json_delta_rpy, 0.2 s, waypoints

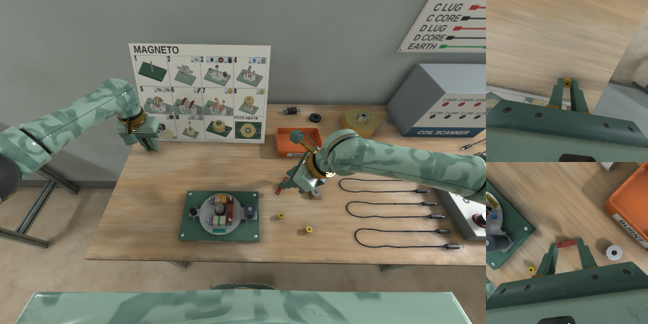R 423 -129 45, 23 35 -91, 83 -55 0, 37. L 559 310 23, 0 0 -100, 1 100 0, 15. Base. Head 0 55. Camera 140 0 538, 57 0 -82, 0 -100 0

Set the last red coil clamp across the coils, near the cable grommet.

{"right": {"position": {"x": -0.7, "y": 3.1, "z": -15.1}}, "left": {"rotation": {"roll": 0.0, "pitch": 0.0, "yaw": -0.1}, "grip": 0.00}}
